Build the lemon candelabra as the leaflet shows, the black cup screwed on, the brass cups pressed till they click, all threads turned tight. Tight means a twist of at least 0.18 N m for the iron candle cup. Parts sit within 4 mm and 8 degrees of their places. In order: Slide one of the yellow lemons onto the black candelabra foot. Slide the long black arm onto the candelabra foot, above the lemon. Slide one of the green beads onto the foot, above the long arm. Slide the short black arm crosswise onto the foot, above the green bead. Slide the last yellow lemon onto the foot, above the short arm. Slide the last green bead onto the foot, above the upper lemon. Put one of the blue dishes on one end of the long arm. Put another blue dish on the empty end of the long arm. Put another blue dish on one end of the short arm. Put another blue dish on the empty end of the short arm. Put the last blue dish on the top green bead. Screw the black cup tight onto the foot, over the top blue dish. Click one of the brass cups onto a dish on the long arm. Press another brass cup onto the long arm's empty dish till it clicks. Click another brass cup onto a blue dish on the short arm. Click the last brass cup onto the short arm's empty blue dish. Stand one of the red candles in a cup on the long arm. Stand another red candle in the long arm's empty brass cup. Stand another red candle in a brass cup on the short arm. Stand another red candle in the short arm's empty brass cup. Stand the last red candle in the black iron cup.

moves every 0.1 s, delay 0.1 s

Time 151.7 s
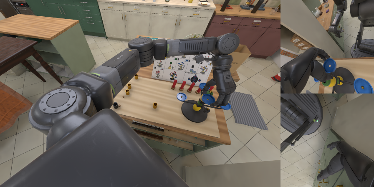C553 R560680190453549427542586530096t515488623i524605624m506606625r490540566l479539560e527621158 L582600316499600500473500596048t515486624i524422625m506423625r490457556l478458551e503559345 E544553

L519505490
L509504496
L503503499
hold
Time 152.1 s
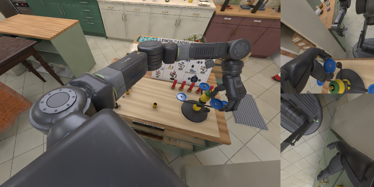C553 R560680190453549427542586530096t515488623i524605624m506606625r490540566l479539560e527621158 L587602313500600500473500596048t515486624i524423625m506423625r490457556l478458551e509560342 E544553

hold
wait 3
L498500501t502479497
hold
hold
